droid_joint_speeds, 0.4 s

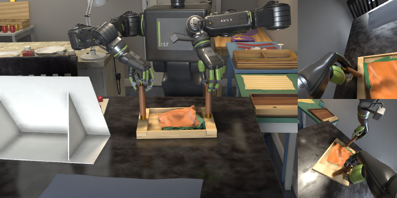R joints 88 26 -77 74 114 -78 -52, 514 -38 1063, 0 1 -100, -17 99 1, 17, tips 15 32 124, 23 64 125, 6 64 125, -10 40 66, -22 39 59. L joints 107 41 -100 119 68 -103 117, 461 193 1058, 0 0 -100, -74 -68 -1, 17, tips 15 -31 124, 24 -63 126, 6 -63 125, -10 -40 66, -21 -39 59. Torso joints 448. Base. Camera 1694 336 1482, -90 -26 -35, -27 96 -4

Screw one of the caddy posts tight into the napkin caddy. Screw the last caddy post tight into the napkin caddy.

[0.22, 0.35, -0.37, 0.81, -0.75, 0.79, 1.98, 1.00, 0.002, 0.026, -0.012, -0.003, -0.015, -0.006, -0.002, -0.015, -0.009, 0.000, 0.000, -0.013, 0.003, 0.000, -0.009, -0.03, 0.57, 0.04, 0.26, -0.22, 0.95, -1.54, 1.00, -0.001, -0.025, -0.009, -0.002, 0.013, -0.006, 0.000, 0.009, -0.004, 0.000, 0.000, -0.013, 0.000, -0.002, -0.012, 0.005, 0.000, 0.000, 0.000]
